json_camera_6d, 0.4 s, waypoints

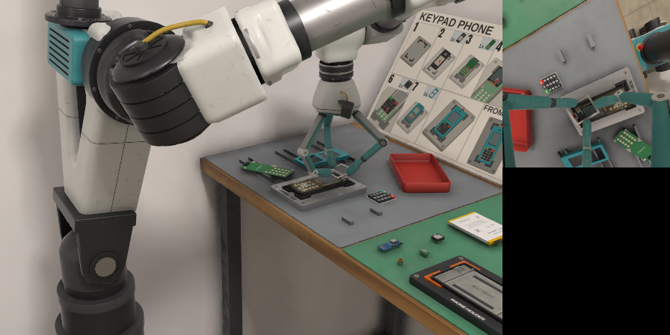R 160 29 1254, 5 92 39, -92 -11 39, 34, tips 0 -24 167, 18 11 166, -21 14 167. Camera 537, -1 -92 -39
{"arm": {"position": [0.160, 0.029, 1.254], "rotation": [-0.400, 0.377, -0.835, -0.915, -0.111, 0.388], "gripper": 0.034, "thumb": [0.000, -0.024, 0.167], "index": [0.018, 0.011, 0.166], "middle": [-0.021, 0.014, 0.167]}}

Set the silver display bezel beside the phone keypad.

{"arm": {"position": [0.261, 0.052, 1.222], "rotation": [-0.099, 0.406, -0.909, -0.994, 0.011, 0.113], "gripper": 0.020, "thumb": [0.000, -0.018, 0.164], "index": [0.014, 0.009, 0.165], "middle": [-0.015, 0.006, 0.164]}}
